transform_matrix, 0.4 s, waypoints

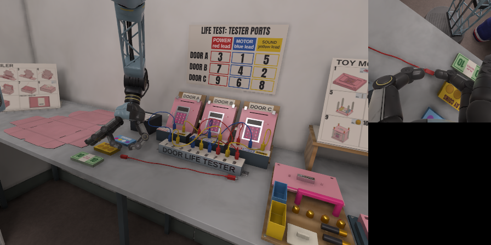R 365 531 40, -20 -51 -84, -98 18 12, 20, tips 0 -23 157, 30 123 159, 0 21 160, -30 125 157. Base. Camera 375 -188 402, 27 90 -34, 96 -27 5
matrix: -0.087 -0.976 -0.198 0.365 -0.842 0.178 -0.509 0.531 0.532 0.122 -0.838 0.040; gripper: 0.020; thumb: 0.000 -0.023 0.157; index: 0.030 0.123 0.159; middle: 0.000 0.021 0.160; ring: -0.030 0.125 0.157
base: 0.000 0.000 0.000

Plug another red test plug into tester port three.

matrix: -0.433 -0.798 -0.420 0.368 -0.710 0.589 -0.387 0.528 0.556 0.131 -0.821 0.040; thumb: 0.000 -0.022 0.158; index: 0.030 0.126 0.156; middle: 0.000 0.021 0.159
